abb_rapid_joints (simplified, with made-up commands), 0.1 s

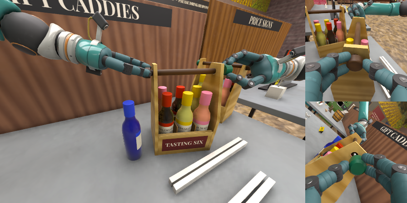R joints 28 62 -15 75 154 -83 -51, 452 -299 247, 10 99 0, 64 -6 77, 20, tips 0 -19 145, 12 16 146, -12 20 146. L joints 107 48 -117 93 -144 -38 -36, 469 -52 249, -6 -95 -32, -100 6 1, 18, tips 0 18 145, 12 -16 146, -12 -18 146. Torso joints 485. Base. Head -11 26. Camera 198 -18 293, 88 -18 -43, -20 -98 0
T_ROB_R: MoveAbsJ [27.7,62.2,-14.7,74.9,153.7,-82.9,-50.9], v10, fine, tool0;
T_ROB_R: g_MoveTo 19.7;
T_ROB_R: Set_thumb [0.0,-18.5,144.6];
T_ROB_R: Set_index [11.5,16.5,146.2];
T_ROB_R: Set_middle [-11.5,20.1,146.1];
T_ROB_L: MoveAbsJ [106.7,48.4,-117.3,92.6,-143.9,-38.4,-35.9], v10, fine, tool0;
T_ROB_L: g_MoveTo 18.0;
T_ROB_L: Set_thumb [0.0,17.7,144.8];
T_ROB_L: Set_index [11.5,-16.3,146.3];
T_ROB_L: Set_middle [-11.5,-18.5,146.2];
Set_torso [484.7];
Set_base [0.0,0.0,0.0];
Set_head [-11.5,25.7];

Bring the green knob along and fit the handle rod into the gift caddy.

T_ROB_R: g_MoveTo 5.1;
T_ROB_R: Set_thumb [0.0,2.1,135.7];
T_ROB_R: Set_index [11.5,2.2,140.8];
T_ROB_R: Set_middle [-11.5,0.4,138.3];
T_ROB_L: MoveAbsJ [101.8,48.6,-113.9,90.9,-142.5,-41.7,-39.3], v200, fine, tool0;
T_ROB_L: g_MoveTo 3.3;
T_ROB_L: Set_thumb [0.0,-2.1,136.1];
T_ROB_L: Set_index [11.5,-3.5,141.7];
T_ROB_L: Set_middle [-11.5,2.2,137.5];
Set_base [0.0,0.1,0.0];
